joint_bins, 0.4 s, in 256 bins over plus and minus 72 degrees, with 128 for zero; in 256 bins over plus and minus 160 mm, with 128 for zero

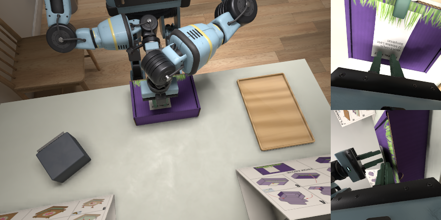R joints 46 17 -99 111 -39 -98 5, 372 -20 93, 96 -1 -29, -29 1 -96, 0. L joints 69 3 -72 71 57 -93 62, 470 -22 92, 0 -2 -100, 0 100 -2, 22. Torso joints 511. Base. Camera 820 -48 784, -42 5 -91, 16 99 -2

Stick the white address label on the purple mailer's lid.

128 128 128 128 129 128 128 0 127 128 127 127 127 129 127 51 128 128 128 128
